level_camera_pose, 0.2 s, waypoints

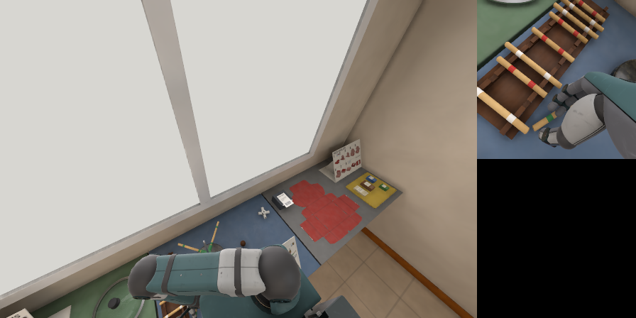R -225 1106 71, 11 84 -53, -51 50 70, 30, tips 15 25 125, 23 69 126, 6 70 126. Base. Camera 1166, 0 67 74, 100 0 0
R444777268511584447449550570030t500500500i500500500m500500500 B500500500

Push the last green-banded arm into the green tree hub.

R443776272514591460426536556030m501500500
